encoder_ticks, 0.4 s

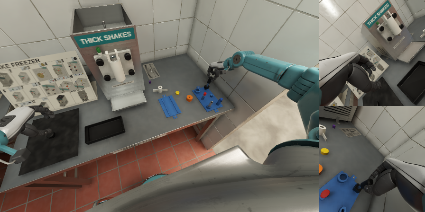R joints 59 64 -65 63 85 -37 -8, 561 -530 832, 0 0 -100, 100 2 0, 9, tips 15 29 125, 15 64 126, 6 43 74. L joints 32 80 -40 140 25 -53 64, 449 278 969, 31 -5 -95, -94 16 -31, 36, tips 16 -21 124, 24 -72 125, 6 -72 125. Torso joints 300. Base. Camera 138 -25 1344, 53 -20 -82, -35 -94 0
2716,2779,1307,2762,3018,1632,1960,9,15,29,125,15,64,126,6,43,74,2411,2959,1591,3642,2332,1441,2772,36,16,-21,124,24,-72,125,6,-72,125,300,0,0,2048

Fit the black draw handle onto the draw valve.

2716,2780,1307,2762,3018,1632,1960,0,17,44,120,18,49,121,6,43,72,2410,2959,1591,3642,2332,1441,2772,36,16,-21,124,24,-72,125,6,-72,125,300,0,0,2048
